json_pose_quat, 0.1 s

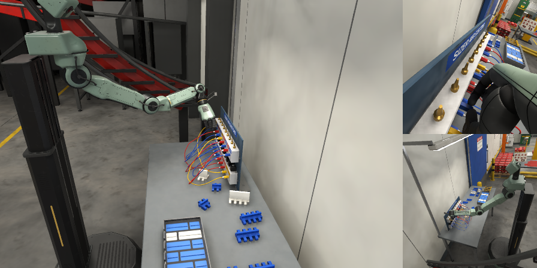R 788 157 197, 27 1 -96, -6 -100 -3, 0, tips 18 42 128, 24 70 132, 8 54 76, -13 52 67. Base. Camera 387 -1327 885, 19 88 -43, 98 -21 1
{"arm": {"position": [0.788, 0.157, 0.197], "rotation": [0.012, -0.990, 0.032, -0.137], "gripper": 0.000, "thumb": [0.018, 0.042, 0.128], "index": [0.024, 0.070, 0.132], "middle": [0.008, 0.054, 0.076], "ring": [-0.013, 0.052, 0.067]}, "base": [0.000, 0.000, 0.000]}

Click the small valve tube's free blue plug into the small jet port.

{"arm": {"position": [0.768, 0.159, 0.214], "rotation": [0.013, -0.990, 0.033, -0.140], "gripper": 0.009, "thumb": [0.019, 0.035, 0.128], "index": [0.023, 0.077, 0.132], "middle": [0.008, 0.053, 0.080], "ring": [-0.013, 0.051, 0.070]}}
